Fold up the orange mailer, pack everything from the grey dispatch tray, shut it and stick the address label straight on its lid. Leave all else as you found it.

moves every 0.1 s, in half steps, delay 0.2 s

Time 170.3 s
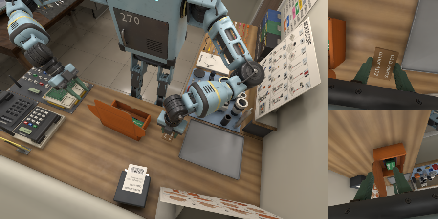C557 R418663370557578474542500591043e351605451 L515681334500600500591500458046e584621367

L386500552
L388500552
L388498552e399514489
L386498552e393510495
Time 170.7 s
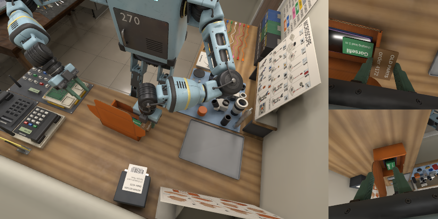C557 R418663370557578474542500591043e351605451 L490681346500600500591500457046e565627362

L390504551e394512505
L407530544e411520515
L430558533e434526522
L462572518
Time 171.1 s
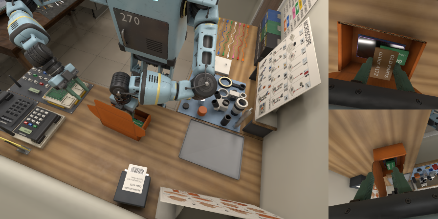C557 R418663370557578474542500591043e351605451 L465681357500600500591500458046e541630361

L486570505
L497552500
L501530501
L501516499
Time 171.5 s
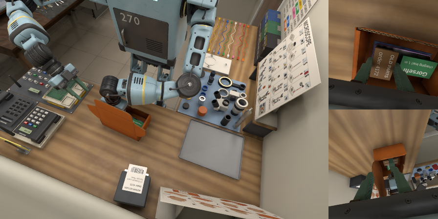C557 R418663370557578474542500591043e351605451 L455695362500600500591500457046e531636366

L500512500
L500508500
hold
hold
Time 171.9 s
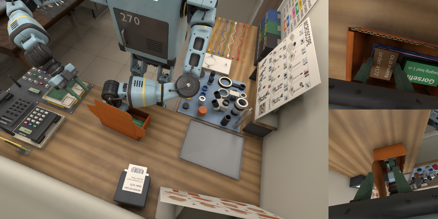C557 R418663370557578474542500591043e351605451 L455700362500600500590500457046e531638367

L501500501501500499490
L501500501501500499511
L500500500500500500500
hold
